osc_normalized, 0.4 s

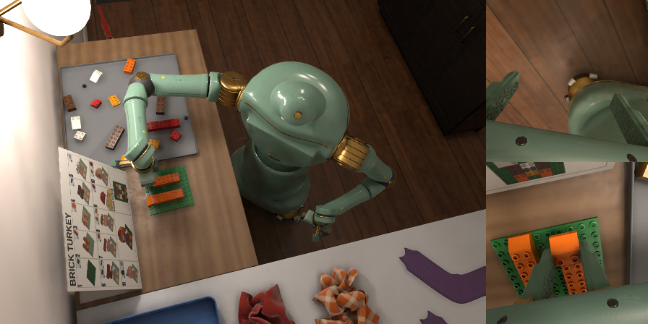R 566 -330 858, 0 1 -100, -69 -72 -1, 30. L 286 292 495, 1 0 -100, -1 -100 0, 110. Base. Camera 907 89 2122, -41 -12 -90, -48 87 11

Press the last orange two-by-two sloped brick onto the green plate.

[0.012, -0.003, -0.121, -0.010, 0.017, -0.014, 0.99, 0.000, 0.000, 0.000, 0.000, 0.000, 0.000, -1.00, 0.000, 0.000, 0.000]
